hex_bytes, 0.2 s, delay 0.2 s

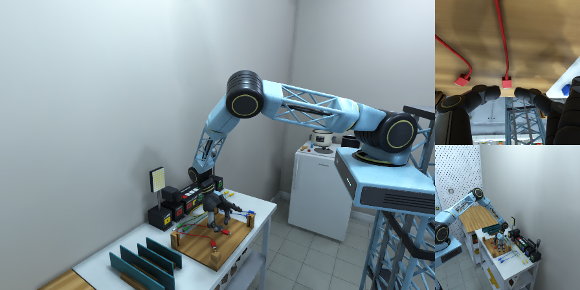R 35 668 939, 40 90 -19, 51 -5 86, 24, tips 0 -25 158, 30 125 157, 0 23 160, -30 123 158. Camera 710, 0 28 96, 100 -1 0

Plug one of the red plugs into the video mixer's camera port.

81E7F582C7D180379ED6C800800800800800800800800800800800800
